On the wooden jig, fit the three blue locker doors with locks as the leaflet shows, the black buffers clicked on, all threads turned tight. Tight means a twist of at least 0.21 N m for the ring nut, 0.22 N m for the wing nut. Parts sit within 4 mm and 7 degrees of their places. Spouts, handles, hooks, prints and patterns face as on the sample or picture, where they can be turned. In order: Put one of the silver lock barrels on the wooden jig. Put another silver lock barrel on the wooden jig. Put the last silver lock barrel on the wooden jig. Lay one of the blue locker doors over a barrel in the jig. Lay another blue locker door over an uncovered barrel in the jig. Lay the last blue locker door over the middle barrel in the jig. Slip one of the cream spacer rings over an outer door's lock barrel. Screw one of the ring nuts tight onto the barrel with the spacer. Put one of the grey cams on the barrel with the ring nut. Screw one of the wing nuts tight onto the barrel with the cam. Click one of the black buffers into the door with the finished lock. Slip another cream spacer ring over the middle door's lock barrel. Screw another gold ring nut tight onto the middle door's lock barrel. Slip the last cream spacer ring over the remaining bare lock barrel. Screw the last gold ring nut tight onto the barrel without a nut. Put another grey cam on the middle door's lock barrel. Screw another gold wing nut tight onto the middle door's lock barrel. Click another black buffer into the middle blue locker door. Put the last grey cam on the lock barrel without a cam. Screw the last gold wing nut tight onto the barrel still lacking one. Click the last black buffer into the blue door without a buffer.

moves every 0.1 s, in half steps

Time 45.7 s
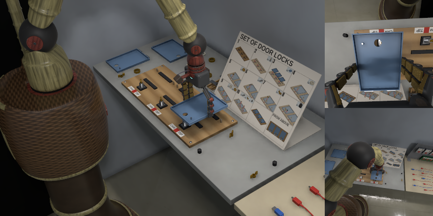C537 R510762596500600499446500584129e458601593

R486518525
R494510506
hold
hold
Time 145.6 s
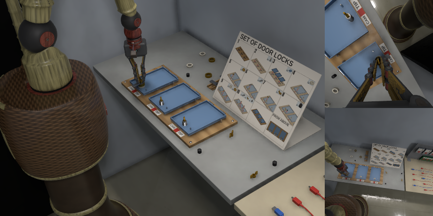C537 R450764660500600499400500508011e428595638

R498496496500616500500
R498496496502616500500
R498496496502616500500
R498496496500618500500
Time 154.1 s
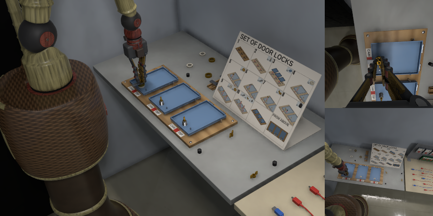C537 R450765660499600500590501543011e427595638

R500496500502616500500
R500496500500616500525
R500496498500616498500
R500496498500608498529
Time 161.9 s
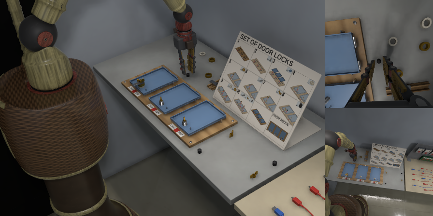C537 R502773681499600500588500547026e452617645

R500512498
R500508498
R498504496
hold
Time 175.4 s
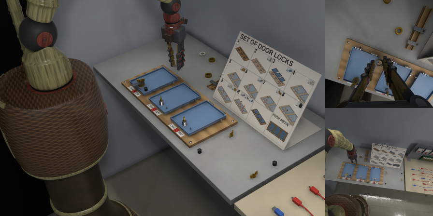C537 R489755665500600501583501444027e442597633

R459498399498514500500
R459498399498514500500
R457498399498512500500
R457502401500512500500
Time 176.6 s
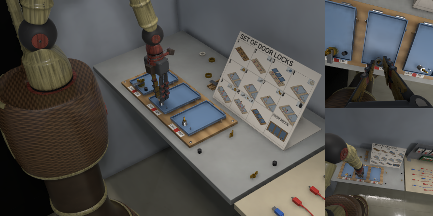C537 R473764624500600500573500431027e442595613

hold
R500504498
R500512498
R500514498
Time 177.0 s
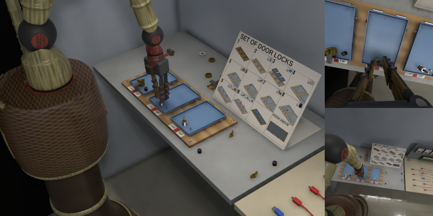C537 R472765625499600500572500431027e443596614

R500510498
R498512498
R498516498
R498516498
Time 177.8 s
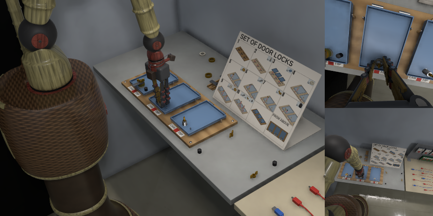C537 R473771625500600500572500431027e447600615

hold
hold
R498500498500500500510
hold
hold
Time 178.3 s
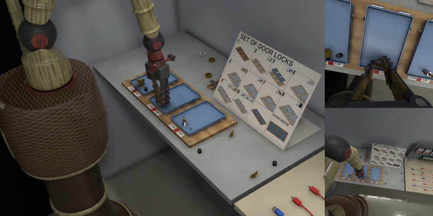C537 R473771625499600500572500431027e447601615

hold
hold
hold
hold
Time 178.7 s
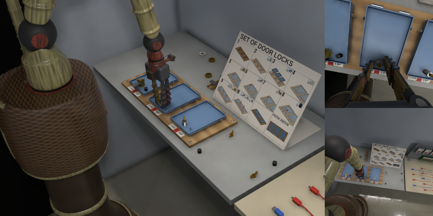C537 R473771625500600500572500431037e447601615

R498498496
hold
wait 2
R498486498
R498470498500500500508
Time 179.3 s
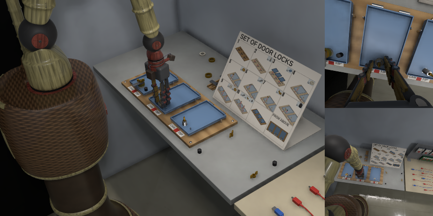C537 R472770625499600500572500431037e446600615

R502444500
R507426508500498500500
R525428534500490500500
R543446563500478500500
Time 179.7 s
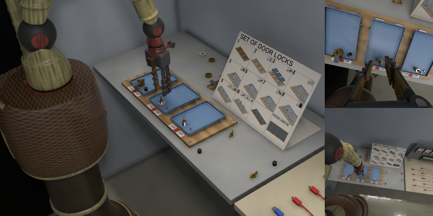C537 R476756629500600500576500435043e439591614

R558468582500458502500
R562486588500438502500
R560494588500422500500
R560496586502414500500
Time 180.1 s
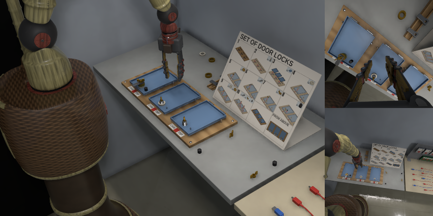C537 R489754648499600499597501476045e441593623

R560494586502408500500
R558496586502408500500
R560496586502408498500
R560496586502408498500
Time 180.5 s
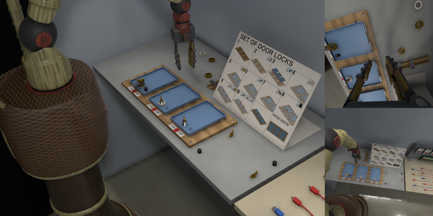C537 R502754667499600499591501542045e447600632

R560496586502408500500
R560496586502408500500
R560496586502408500500
R560496586502408498500
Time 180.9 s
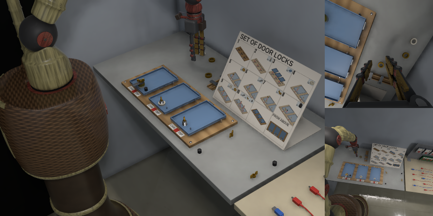C537 R515754685499600499545502589045e452610641

R560498586502408498500
R560502586502408500500
R558518582502416500500
R551538575502426498500
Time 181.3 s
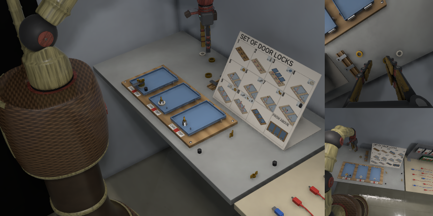C537 R528757704499600499484501599045e458625650

R538558553502446498500
R524566532504466498500
R509556511504484498500
R502534502502494498500
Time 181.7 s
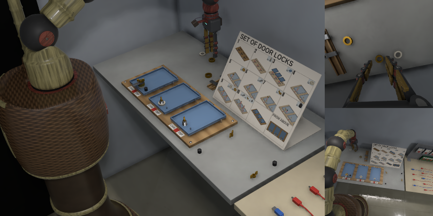C537 R533770710499600499462500593045e462642656

R498512496
hold
hold
R498498498
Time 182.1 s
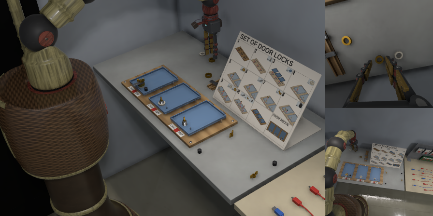C537 R533771710499600499462500592045e462644656

R498500498
R496508498
R494516496502500500500
R494520496
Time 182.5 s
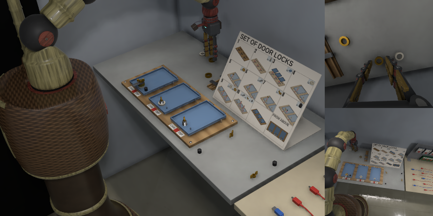C537 R532774710499600500462500592045e463645656

R496514496
R498508498
R498504498
hold
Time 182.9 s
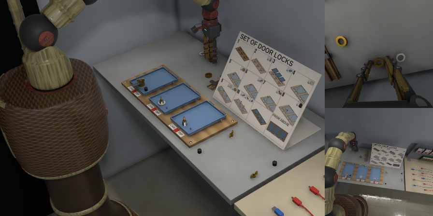C537 R532777711499600500462500592045e463647656

hold
R498496496500500500460
R498496496500500500460
R498496498500500500460
hold
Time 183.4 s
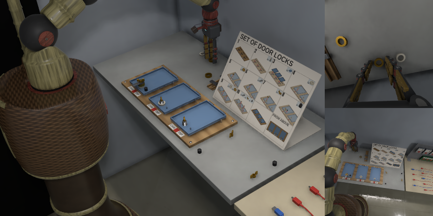C537 R532777711499600500462500592042e463647656

hold
R498496496500500500461
hold
hold
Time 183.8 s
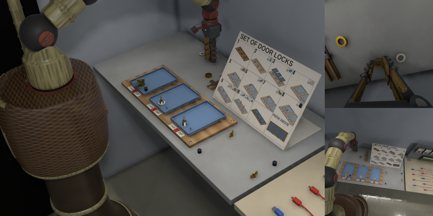C537 R532777710499600500462500592029e463648656

hold
hold
hold
hold
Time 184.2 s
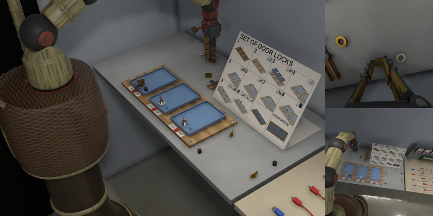C537 R532777710499600500462500592029e463648656

hold
hold
hold
R498494496
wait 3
R498482498
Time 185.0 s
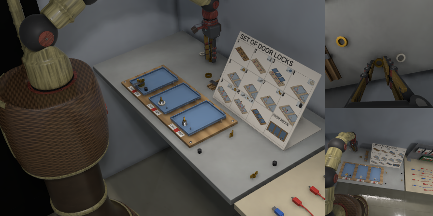C537 R532777710499600500462500592029e463647656

R496466496
R493436490502498498500
R486416479500494500500
R473408460500478500500
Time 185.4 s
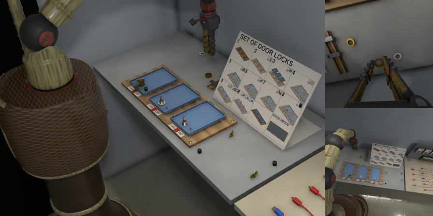C537 R530763708500600500459500591029e461636654

R457422437498458500500
R446446420500432500500
R439470408498412502500
R435490402498402502500
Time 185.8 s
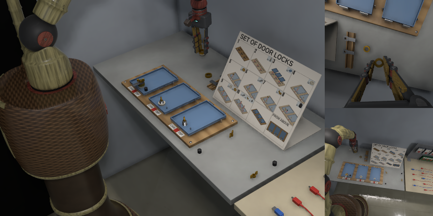C537 R520754694500600501424500565029e455616646

R435496404498398500500
R433498403498396500500
R433498403498396500500
R435498402498396500500
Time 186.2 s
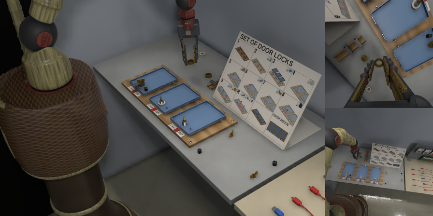C537 R506754674500600501400500497029e449604636

R435496404498396500500
R435496404498396500500
R433498403498396500500
R433498403498396500500
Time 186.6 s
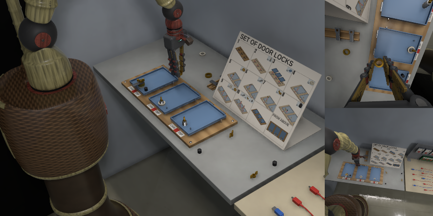C537 R491754651500600501436501423029e443596626

R435498404498398500500
R435500404498402500500
R435508406498412500500
R442522416498434500500
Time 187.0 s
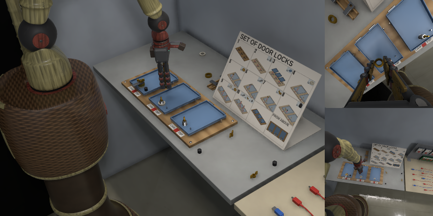C537 R478756632500600501498501400029e438591616

R453534429498458500500
R471536456498478500500
R487530481
R498516496500498500500
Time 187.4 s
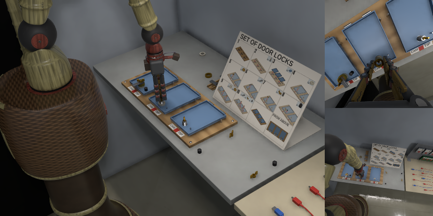C537 R472763624500600500512500401029e441594613

hold
R498496498
hold
R498498496
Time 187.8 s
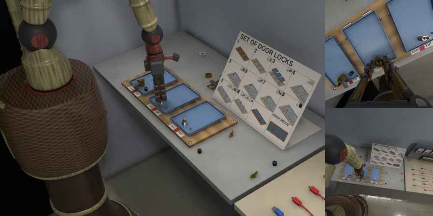C537 R472763625500600500512500401029e441595613

R500504496500498500500
R500512498
R500512498
R498508498
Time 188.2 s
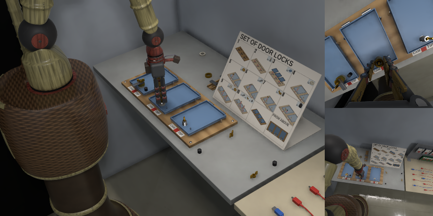C537 R473766624500600500513500401029e443597614

R498504498
R498506498
R498506496
R498504498
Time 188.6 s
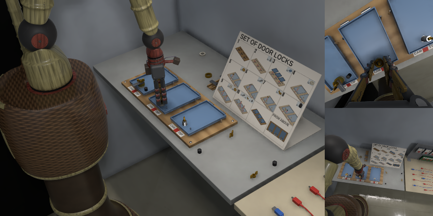C537 R472768625500600500513500401029e444598614

R498500498
hold
hold
R498500496500546500500
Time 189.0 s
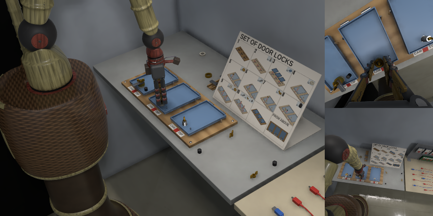C537 R472768625500600500510500401029e444598614

R498500496500594500500
R498500496500616500500
R498500496500616500500
R498500496502616500500
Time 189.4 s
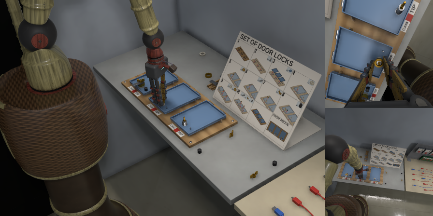C537 R473768624500600500435500424029e444598614

R498500496502618500500
R498500496500618500500
R498500498500618502500
R498500498500618500500
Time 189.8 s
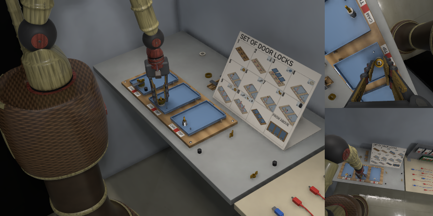C537 R472768624499600500400499498029e444598614

R496500498500618500500
R496500498500616500500
R496500498502616500500
R496500498502618500500
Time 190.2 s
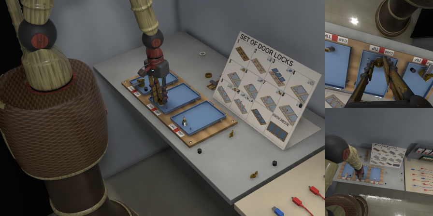C537 R472768624500600500431500572029e444598614

R498500498502618500500
R498500498500618500500
R498500498500618500500
R498500498500618500500
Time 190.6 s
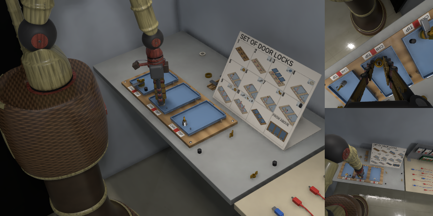C537 R472768624500600500508500600029e445598614

R498500498502616500500
R498498498502616500500
R498498498500618500500
R498498498500618500500
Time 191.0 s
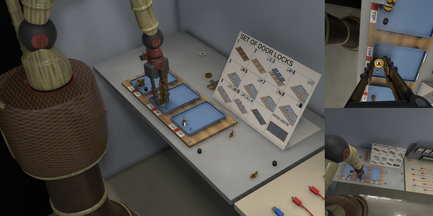C537 R472768624500600500580501560029e445598614

R498498498500616500500
R498498498502616500500
R498498498502616500500
R500498498500616500500
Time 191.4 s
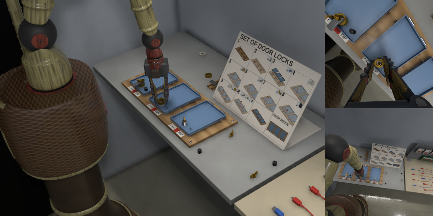C537 R472768625500600500598500481029e445598614

R500498498500616502500
R500498498500616500500
R498498496500608500512
R498498496500570500500
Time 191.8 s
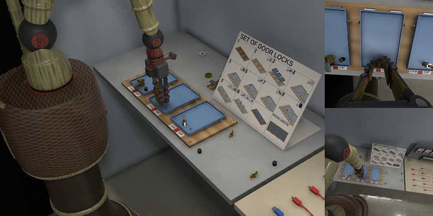C537 R472768625500600500556500417029e445598615

hold
hold
hold
hold
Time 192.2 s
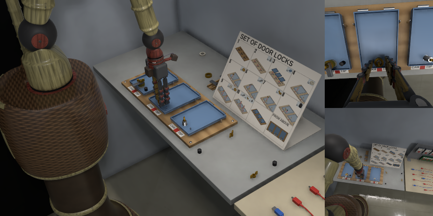C537 R472768624499600500552500415041e445598615

hold
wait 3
R500498500
hold
R500498498
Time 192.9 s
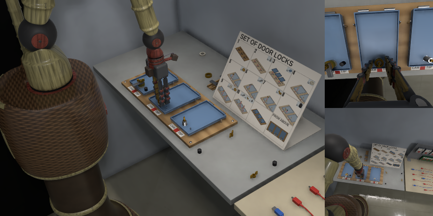C537 R472768625499600500552500415041e445598615

hold
hold
R498496496500454500500
R498494496500408500500
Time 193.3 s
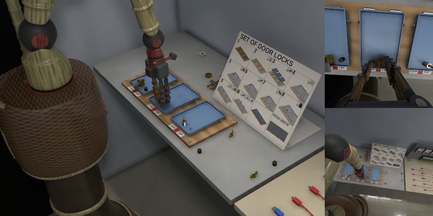C537 R472768624499600500569500428041e445598615

R498496498500386500500
R498496498500384500500
R498498498502384500500
R500496498502384500500
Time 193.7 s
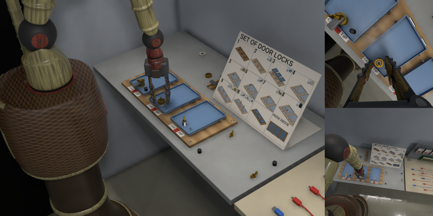C537 R472768625499600500600501503041e445598615

R500498496500384500500
R500496498500384498500
R498498498500386500500
R498496498500386500500
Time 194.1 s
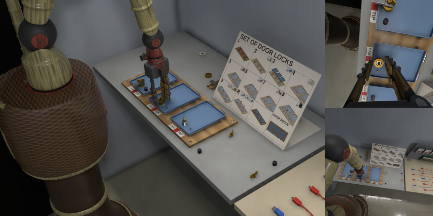C537 R472768625500600500565500576041e445598614

R500498498500384500500
R500496496500384500500
R498498496500384500500
R498496498500384498500
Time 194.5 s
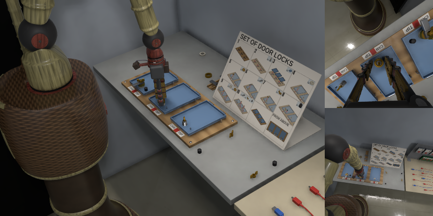C537 R472768624499600500487500599041e445598614

R498496498500384498500
R500496498500384500500
R500498498500384500500
R500498498500384500500
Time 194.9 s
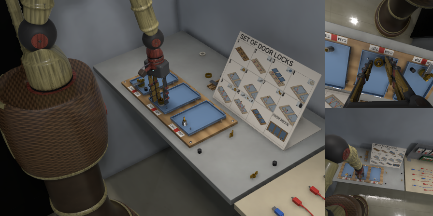C537 R472768625500600500417500556041e445598614

R498498498500384500500
R498496498500386500500
R500496498500386498500
R500496498500384498500
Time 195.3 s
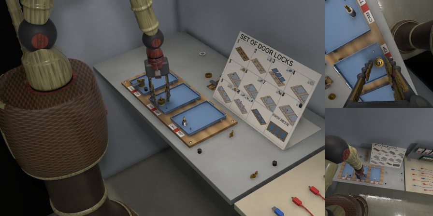C537 R472768625500600500401500487041e444598614

R498498498500384500500
R498498498500384500500
R500498498500384500500
R500496498500384498466
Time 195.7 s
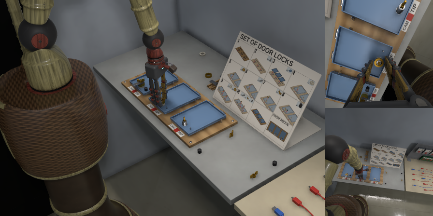C537 R472768625499600500453500412041e444598614

R498496496500384500500
R498498496500392500460
R500498498500432500500
R498498498500474500500
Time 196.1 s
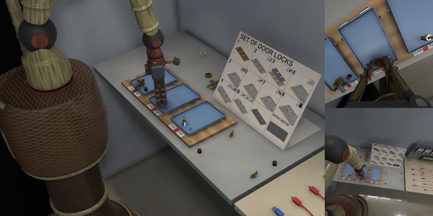C537 R472768624500600500511500401031e444598614

R498496498
hold
hold
hold
